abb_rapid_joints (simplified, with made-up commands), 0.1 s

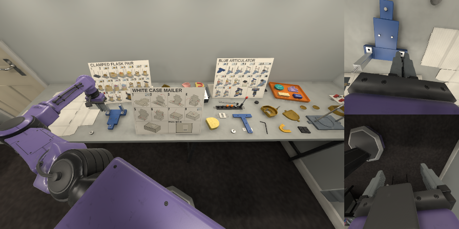R joints 148 89 46 118 -37 -127 30, 401 -399 254, 0 0 -100, 71 -71 0, 94. L joints 115 102 57 77 -63 -98 34, 332 691 85, -1 -1 -100, -45 89 0, 9. Torso joints 814. Base. Head 29 52. Camera 116 38 673, 54 30 -79, 49 -87 0
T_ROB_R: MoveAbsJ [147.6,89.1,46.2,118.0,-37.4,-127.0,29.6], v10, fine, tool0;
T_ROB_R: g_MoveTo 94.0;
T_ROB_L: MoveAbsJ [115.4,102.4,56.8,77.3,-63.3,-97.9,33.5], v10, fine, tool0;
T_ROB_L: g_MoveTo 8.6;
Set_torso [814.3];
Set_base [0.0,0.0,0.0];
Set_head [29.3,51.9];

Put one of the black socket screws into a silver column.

T_ROB_R: MoveAbsJ [147.6,89.3,46.2,118.1,-37.4,-127.2,29.8], v10, fine, tool0;
T_ROB_L: MoveAbsJ [114.6,100.2,52.5,74.7,-63.8,-90.6,32.7], v200, fine, tool0;
T_ROB_L: g_MoveTo 0.0;
